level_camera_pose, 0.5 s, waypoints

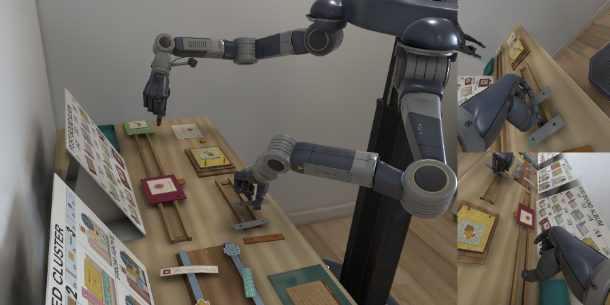R -201 497 1250, -5 100 -1, -2 -1 -100, 46, tips 15 6 124, 15 88 125, 6 44 74, -10 40 66, -21 39 59. L 84 605 915, -14 99 -4, 30 0 -95, 7, tips 18 -31 106, 18 -62 108, 7 -45 62, -10 -42 57, -22 -41 51. Base. Camera 639, 2 44 90, 100 -4 0
R450624563495600499498499400046t500500500i500500500m500500500r500500500l500500500 L521651479486599496530500405007t500500500i500500500m500500500r500500500l500500500 B500500500

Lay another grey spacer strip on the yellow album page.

Rr500500499l500500499 L513645496488599496531500405006t500499499i500503499m500501504r500500502l501501502
